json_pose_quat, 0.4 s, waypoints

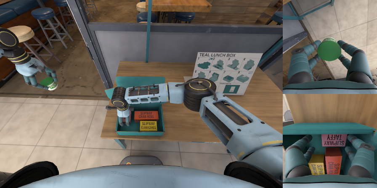R 380 96 839, 1 0 -100, 100 -1 1, 86, tips 19 -51 131, 19 51 131, -19 51 131, -19 -50 131. L 479 482 1039, 0 0 -100, -93 38 0, 38, tips 19 25 131, 19 -29 131, -19 -28 131, -19 26 131. Base. Head 0 54. Camera 127 3 1431, 58 0 -81, 0 -100 0
{"right": {"position": [0.380, 0.096, 0.839], "rotation": [0.004, 0.709, 0.705, 0.006], "gripper": 0.086, "thumb": [0.019, -0.051, 0.131], "index": [0.019, 0.051, 0.131], "middle": [-0.019, 0.051, 0.131], "ring": [-0.019, -0.050, 0.131]}, "left": {"position": [0.479, 0.482, 1.039], "rotation": [0.001, -0.557, 0.830, 0.000], "gripper": 0.038, "thumb": [0.019, 0.025, 0.131], "index": [0.019, -0.029, 0.131], "middle": [-0.019, -0.028, 0.131], "ring": [-0.019, 0.026, 0.131]}, "base": [0.000, 0.000, 0.000], "head": [0.000, 0.948]}

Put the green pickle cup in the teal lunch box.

{"right": {"position": [0.339, 0.096, 0.887], "rotation": [0.000, 0.707, 0.707, 0.002], "thumb": [0.019, -0.052, 0.131], "ring": [-0.019, -0.051, 0.131]}, "left": {"rotation": [0.001, -0.558, 0.830, -0.001], "gripper": 0.024, "thumb": [0.018, 0.018, 0.130], "index": [0.018, -0.016, 0.129], "middle": [-0.020, -0.014, 0.128], "ring": [-0.018, 0.012, 0.127]}}
